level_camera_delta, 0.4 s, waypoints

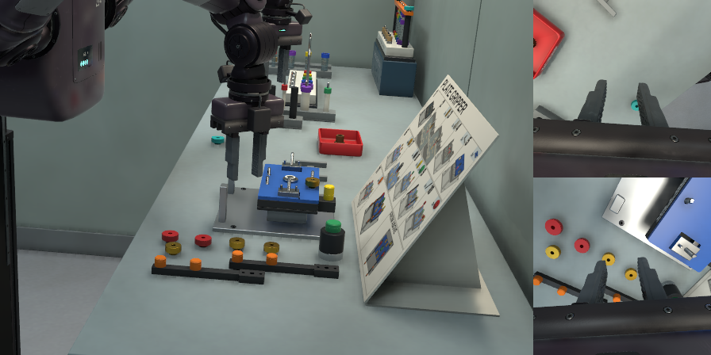R -10 404 1246, 1 100 0, 84 -1 54, 36. L 35 343 1728, 0 100 0, -83 0 -56, 36. Base. Camera 525, 2 32 95, 100 -6 0

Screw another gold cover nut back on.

R431522446499438501499 L500500499500500500500 B501500500
